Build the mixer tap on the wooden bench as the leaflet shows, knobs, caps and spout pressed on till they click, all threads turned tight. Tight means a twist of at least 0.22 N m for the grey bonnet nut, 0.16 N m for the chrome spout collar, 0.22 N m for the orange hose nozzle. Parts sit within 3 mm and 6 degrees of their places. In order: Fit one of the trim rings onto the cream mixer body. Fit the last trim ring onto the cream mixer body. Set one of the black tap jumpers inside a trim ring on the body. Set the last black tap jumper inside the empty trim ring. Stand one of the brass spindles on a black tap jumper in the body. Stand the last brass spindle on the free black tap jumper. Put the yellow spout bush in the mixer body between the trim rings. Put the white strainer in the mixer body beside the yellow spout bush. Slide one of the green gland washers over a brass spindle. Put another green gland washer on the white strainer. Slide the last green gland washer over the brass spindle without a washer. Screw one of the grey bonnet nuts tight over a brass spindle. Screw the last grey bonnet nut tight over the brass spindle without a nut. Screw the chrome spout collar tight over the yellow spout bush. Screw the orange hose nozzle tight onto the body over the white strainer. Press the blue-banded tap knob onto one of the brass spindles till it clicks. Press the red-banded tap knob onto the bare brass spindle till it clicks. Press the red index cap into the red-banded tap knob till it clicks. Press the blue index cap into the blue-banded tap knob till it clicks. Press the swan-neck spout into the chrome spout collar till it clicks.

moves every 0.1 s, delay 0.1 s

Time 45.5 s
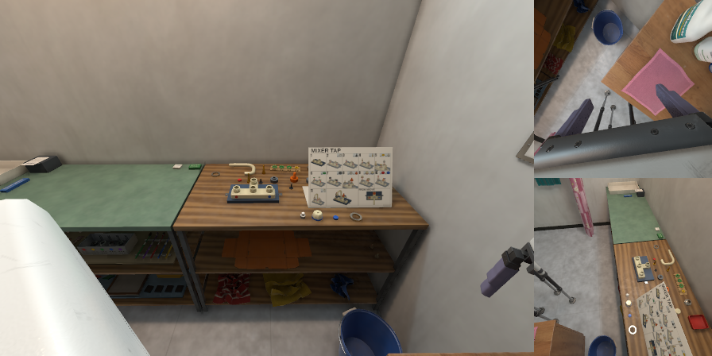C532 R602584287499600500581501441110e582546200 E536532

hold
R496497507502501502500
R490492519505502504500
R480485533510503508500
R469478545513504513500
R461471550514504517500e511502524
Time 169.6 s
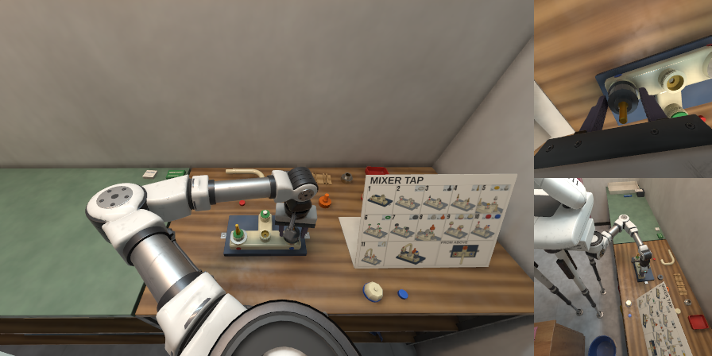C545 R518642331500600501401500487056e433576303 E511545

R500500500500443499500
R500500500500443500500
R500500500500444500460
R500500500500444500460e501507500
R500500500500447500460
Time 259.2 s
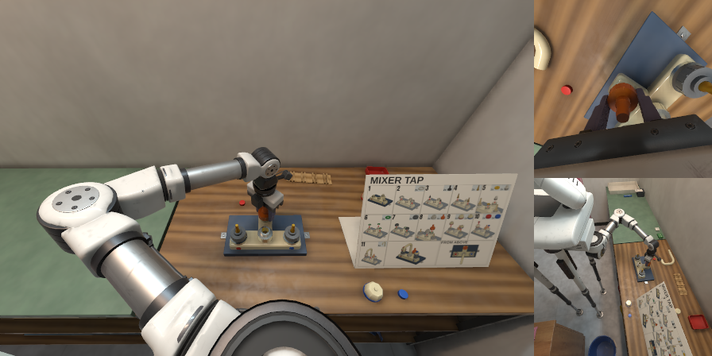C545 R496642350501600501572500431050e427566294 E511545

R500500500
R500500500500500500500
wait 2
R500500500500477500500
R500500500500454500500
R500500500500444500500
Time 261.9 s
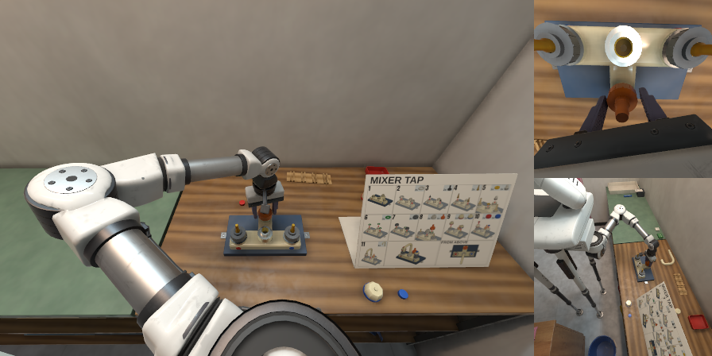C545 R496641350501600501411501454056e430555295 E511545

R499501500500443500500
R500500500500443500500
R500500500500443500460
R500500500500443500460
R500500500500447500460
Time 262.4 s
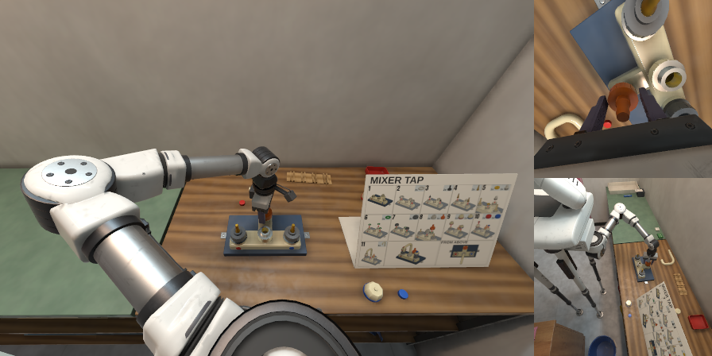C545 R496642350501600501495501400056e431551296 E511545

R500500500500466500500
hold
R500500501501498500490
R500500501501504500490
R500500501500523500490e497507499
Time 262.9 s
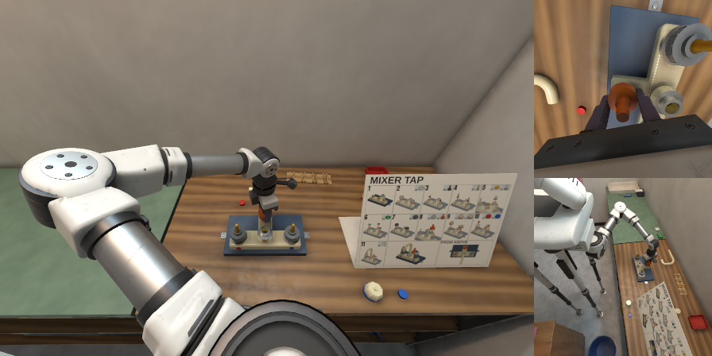C545 R496642350501600501535500406045e432550296 E511545

R500500501500544500500
R500500501501555500500
R500500501500558500500
R500500500500557500500
R500500500500557500500
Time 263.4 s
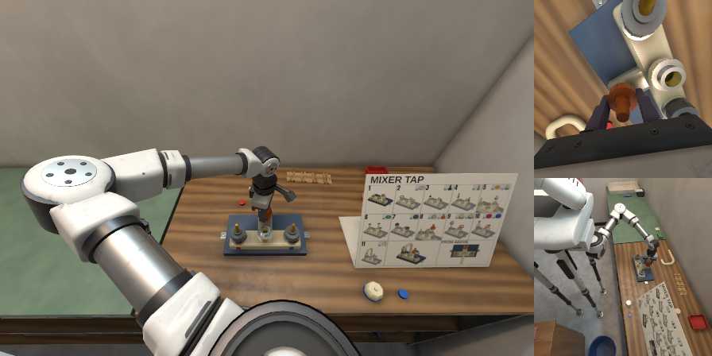C545 R496641350501600500453501412045e430554295 E511545

R500500500500557500500
R500500500500557500500
R499500500500557500500
R499500500500557500500
R499500499500557500500
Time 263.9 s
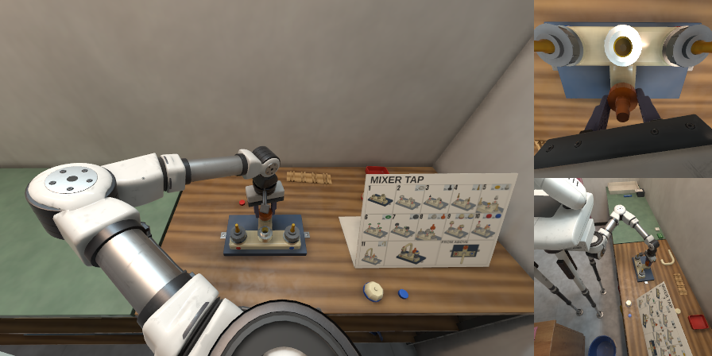C545 R496641350501600500400501496045e429557295 E511545

R499500499500557500500
R499500500500557500500
R499500500500557500500
R498500500500557500500
R498500500500557500500
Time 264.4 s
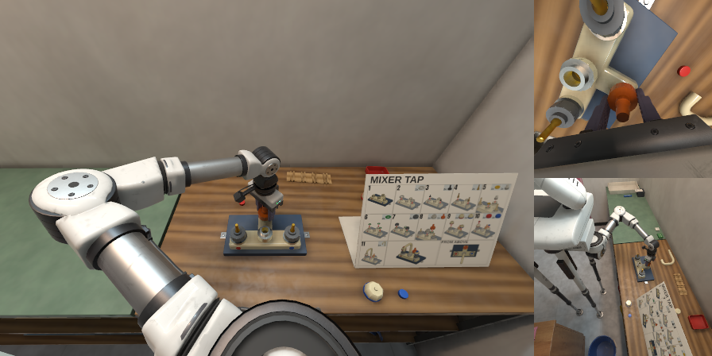C545 R496641350501600501446500584045e428560295 E511545

R498500500500557500500
R498500500500557501500
R498500501500557501500
R498500501500557500500
R498499501500557501500
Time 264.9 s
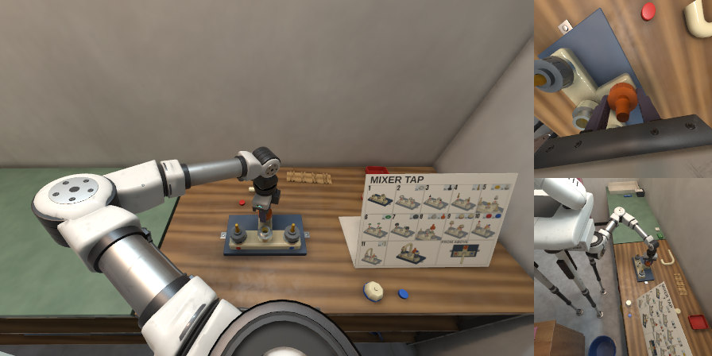C545 R496642350501600501546499589045e428562295 E511545

R498499501500557501500e498505499
R498499502500556501500
R498499502500556501500
R498499502500557501500
R499499502500557501500
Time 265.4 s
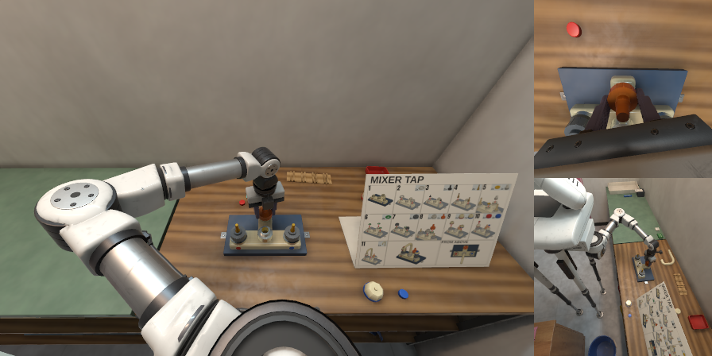C545 R496642350501600500600499506045e427564295 E511545

R499499502501557501500
R499499502501553500511
R499499502501534500500
R500499502501513501500
hold
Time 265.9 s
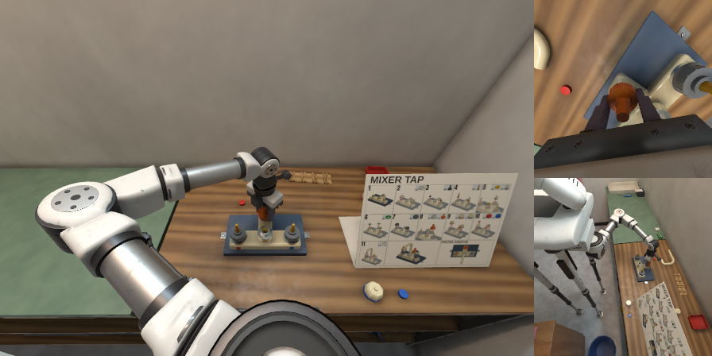C545 R496641350501600501572500431055e427565295 E511545

R500500500500500500500
hold
hold
hold
R500500500500477500500
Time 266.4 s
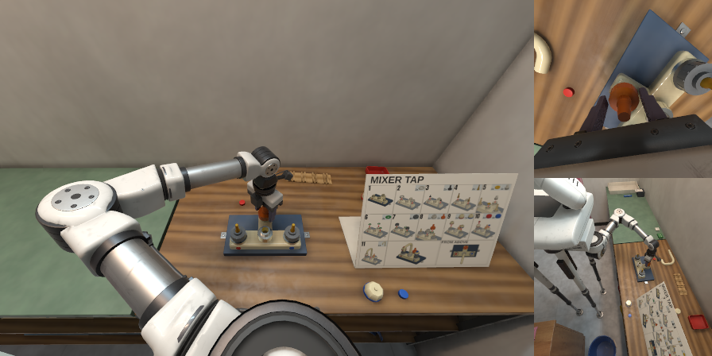C545 R496641350500600501572500430056e427565295 E511545

R500500500500454500500
R500500500500444500500
R500500500500444499500e500501500
R500500500500444499500
R500501500500443500500
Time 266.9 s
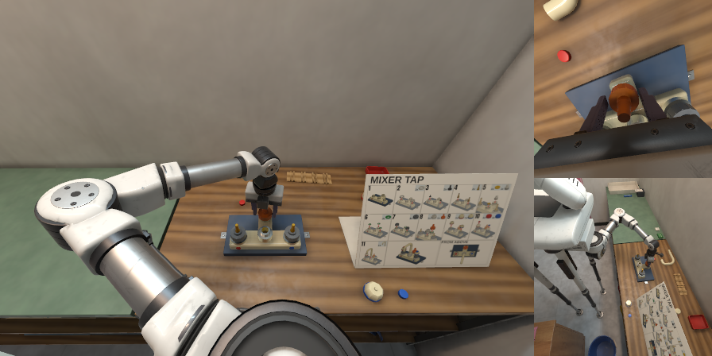C545 R496642350501600501600499507056e427564295 E511545

R500501500500443500500
R500500500500444500500
R500499499500444500500
R500500500500444500500
R500500500500443500500
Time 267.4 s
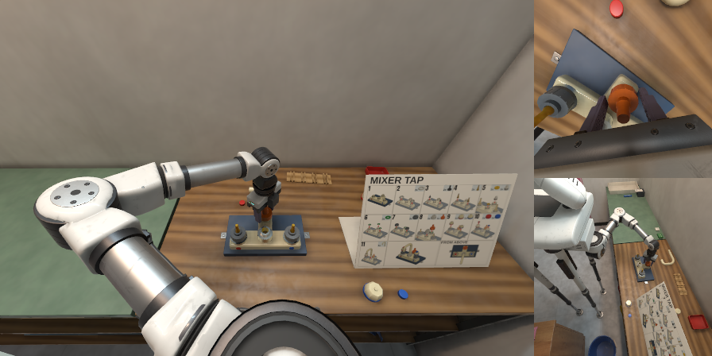C545 R496642350500600500545499589056e428562295 E511545

R500500500501443500500
R500500500501444500500e500498499
R500500500500444500500
R500500500500444499500
R500500500500444499500
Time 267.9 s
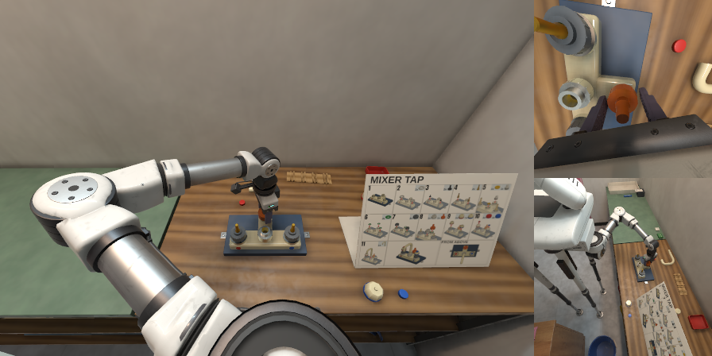C545 R496641350500600501446500584056e428560295 E511545

R500500499500443500500
R500500500500443500500
R500500500500444500500
R500500500500444500500e500498500
R500499500500444500500
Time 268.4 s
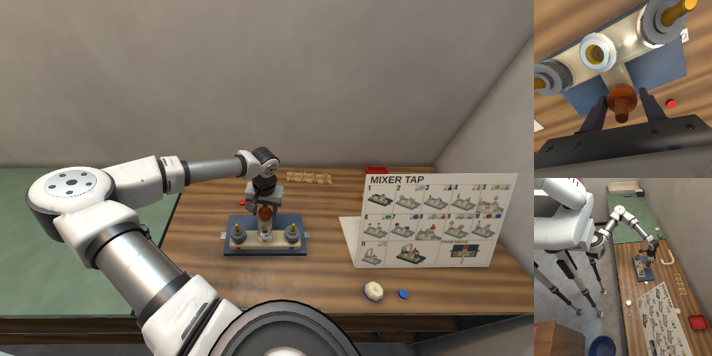C545 R496642350501600501400501497056e429557295 E511545

R500500500500444500500
R500500500500443500500
R500500500500443500500
R500500500500444500500
R500500500501444500460
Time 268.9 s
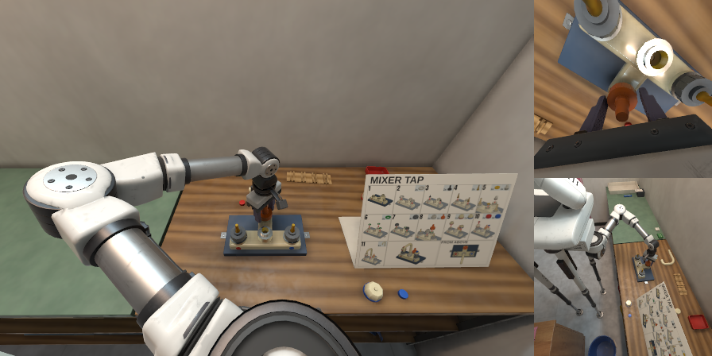C545 R496642350501600500452501413056e430554295 E511545

R500500500500444500460
R500500500500447500460e502496501
R500500500500466500500
R500500501500487500460
R500500501500498500490
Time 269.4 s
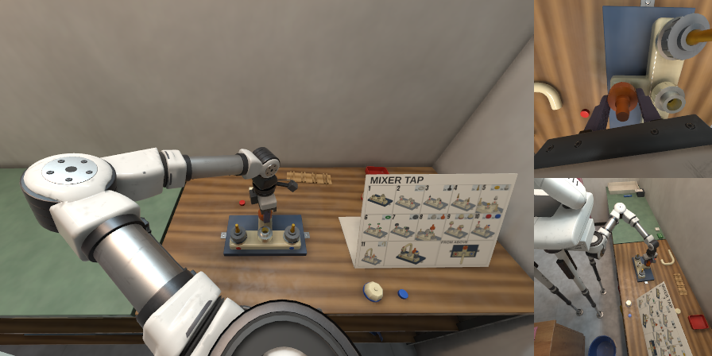C545 R496642350500600500530500405045e431552296 E511545

R500500501500504500490
R500500501500524500490
R500500501500545500500
R500500501500555500500
R500500501500557500500
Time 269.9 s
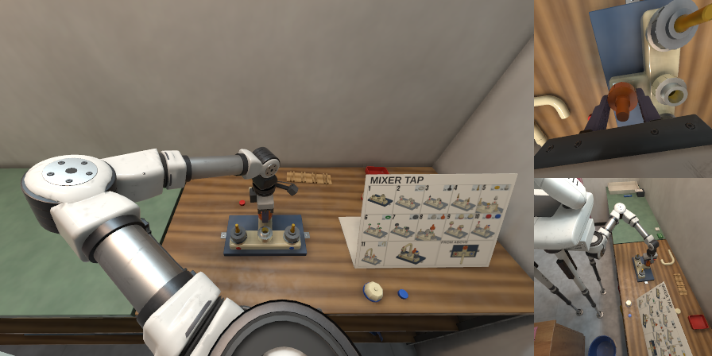C545 R496642350500600501488501401045e430554295 E511545

R500500500500557500500
R500500500500556500500
R500500500500556500500
R500500499500557500500
R500500499500557500500
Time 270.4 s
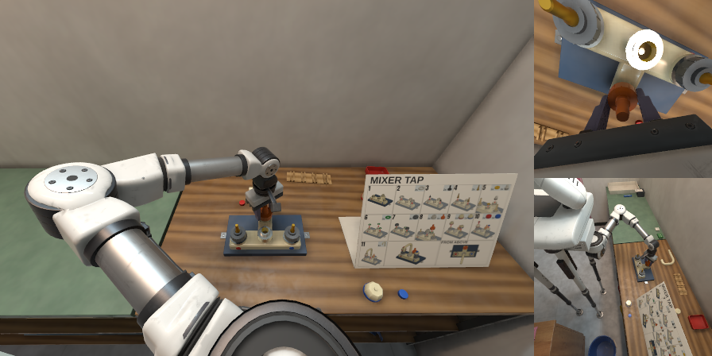C545 R496642350501600501409501460045e429557295 E511545

R500500499500557500500
R499500499500557500500
R499500499500557501500e497508499
R499500499500557501500
R498500499500556501500
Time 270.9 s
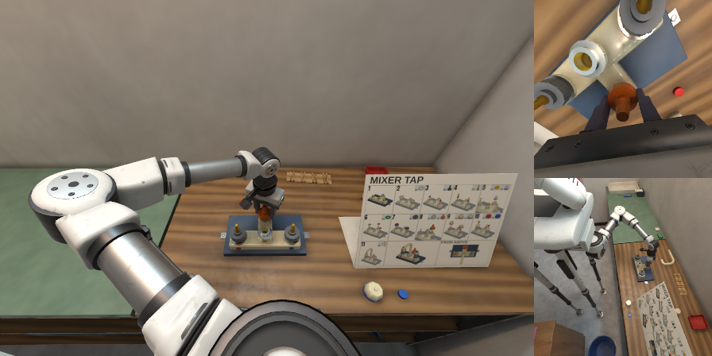C545 R496642350501600501419500559045e428561295 E511545

R498500499500556501500
R498500500500557501500
R498500500500557501500
R497500500500557501500
R497500501501557501500
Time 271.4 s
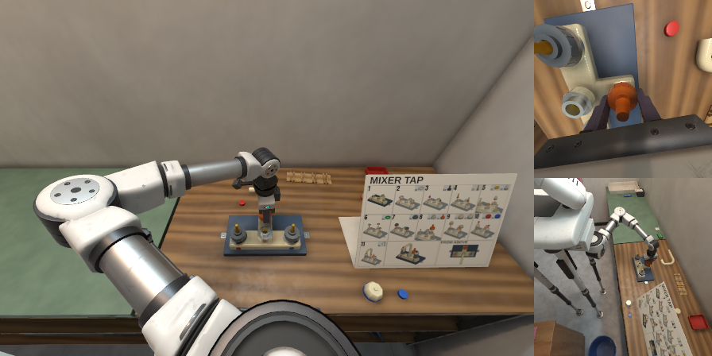C545 R496642350501600500499500600045e428562295 E511545

R497500501501557501500
R498500501501556501500
R498500502501556501500
R498500502501557500500e499505499
R498500502501553500500
